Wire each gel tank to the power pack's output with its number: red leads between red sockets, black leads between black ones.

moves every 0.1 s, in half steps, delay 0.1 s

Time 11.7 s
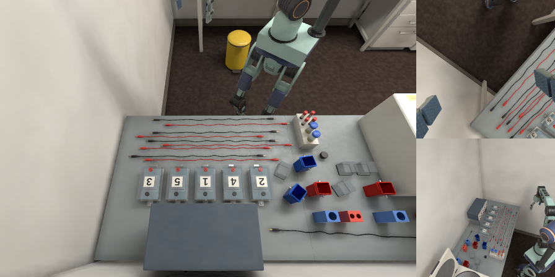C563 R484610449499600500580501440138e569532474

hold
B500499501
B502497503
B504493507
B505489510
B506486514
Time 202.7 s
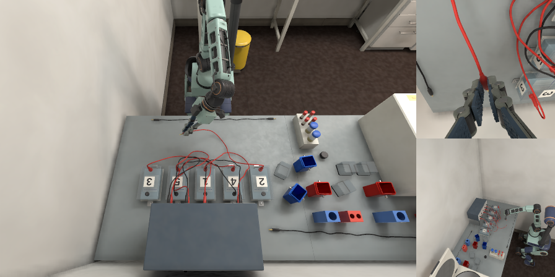C563 R477686356447582477540500408010e503597453

R558470433500444498500
R558470435500444498500
R558470435498444500500
R560470435498446500500
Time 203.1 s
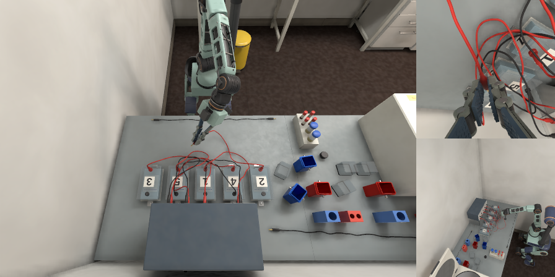C563 R490679342461582457574500433010e503597455

R560470435500446498500
R561472431500444498500
R560474423498444500500
R557478407498448500500
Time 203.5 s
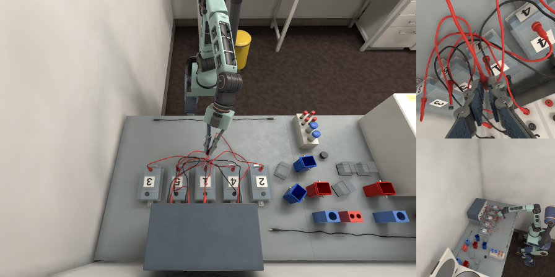C563 R503672326482582445595500468010e504598450

R549488396500452500500
R534502393500464500500
R518512393498476498500
R506518406498486498500
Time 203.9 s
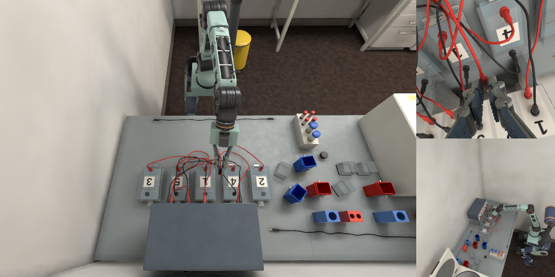C563 R511672304497582443600500494010e505605431

R501520423498492500500
R500516441498494500500
R499512456498496500500
R498506476
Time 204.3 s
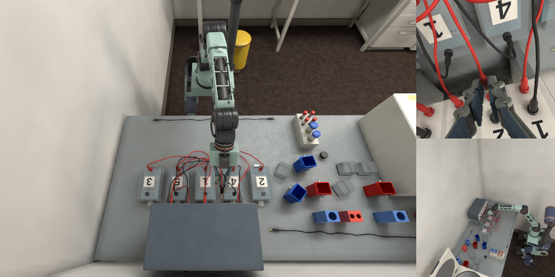C563 R511675290500582442600500499010e504613418

hold
hold
hold
R501500492
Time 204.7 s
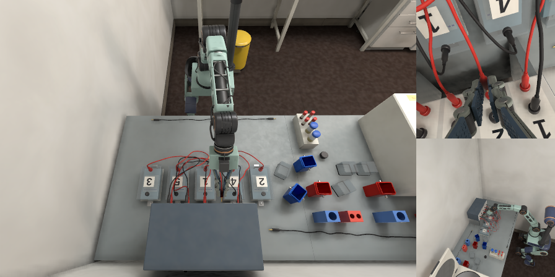C563 R511675289500581442600500499010e504613417

R499500484
R499502482
R499500484
R501500482
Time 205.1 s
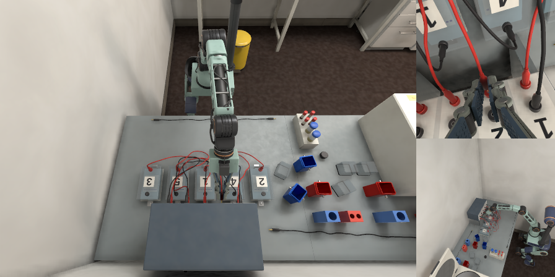C563 R511675286500581442600500499010e504616414

R500500476
R499500470
R498500466
R500500474
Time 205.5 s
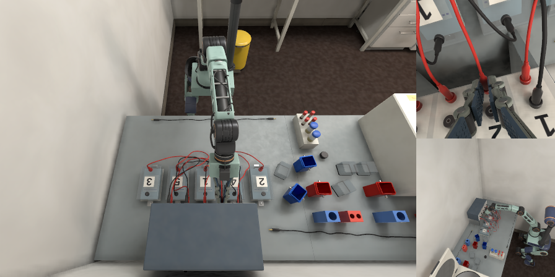C563 R511675283500583444600500499010e504621408

R500500474
hold
hold
R500500486
R499500496
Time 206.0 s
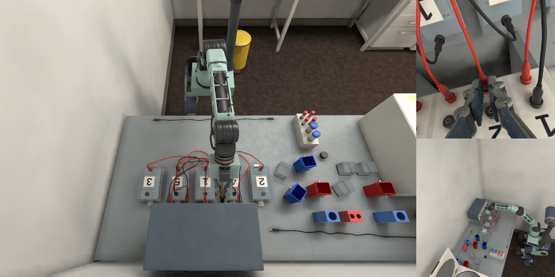C563 R511675282500583444600500499010e504621408

R500500500
R501500504
hold
hold
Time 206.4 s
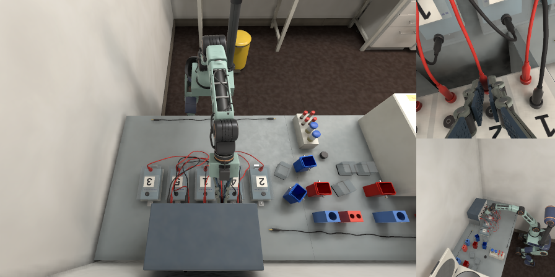C563 R511675283500581442600500499010e504618411

R500498502500500500514
hold
hold
hold
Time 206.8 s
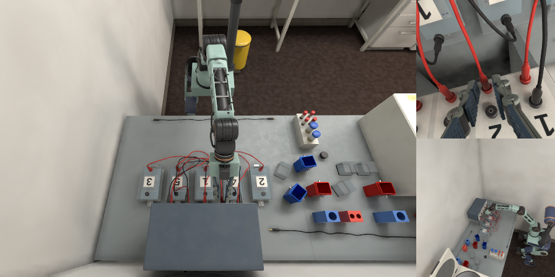C563 R511675283500581442600500499024e504618411

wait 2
R498474514
R499448533
R507426556504502497500
R516434572509508492500
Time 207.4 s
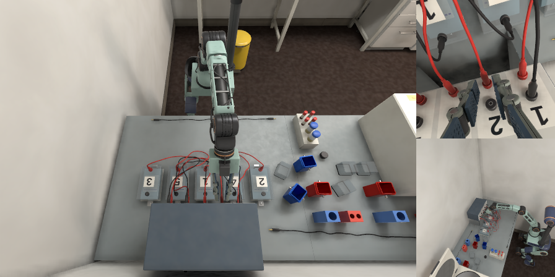C563 R511668288500581442600500499024e504613417

R534466594515518483500
R551504609524528476500
R560530614532536472500
R562538611533538470500
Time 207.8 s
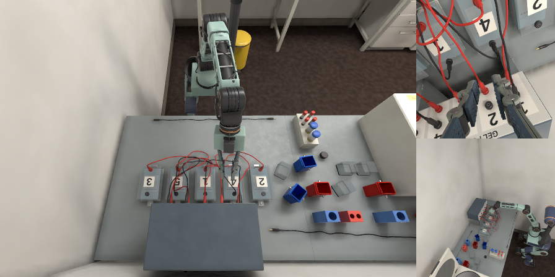C563 R520663309503588452598487483024e506606430

R561542609533536468500
R559540608535536468500
R559540606535538468500
R560540603535538468500
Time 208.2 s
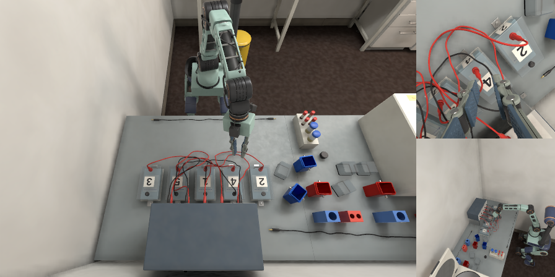C563 R532671332515595472584473452024e506602439

R560538603533538466500
R558536604533538468503
R559536606537538469500
R561538605541538469500
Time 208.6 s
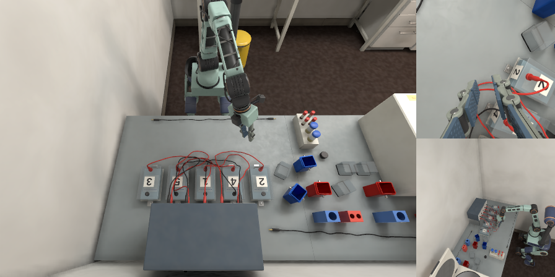C563 R545680355532594488559471424027e504598448

R561540607546538472500
R561540609550538473500
R563542607549540477500
R562544601545540478500
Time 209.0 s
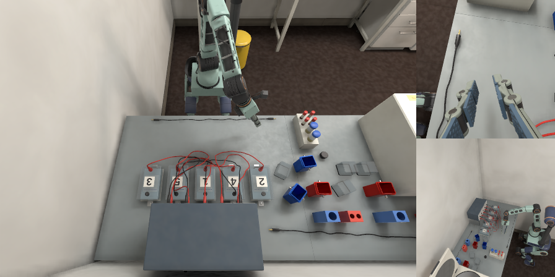C563 R558688378550586507529491405027e503597453

R560550581529534479500
R554556558512528478500
R544556531496520478500
R532550507489514482500
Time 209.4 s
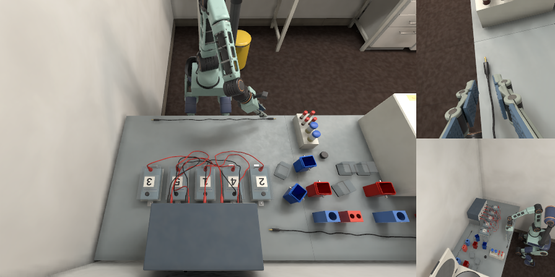C563 R571700394566575507505505400027e503597457

R516532497490508490500
hold
hold
hold
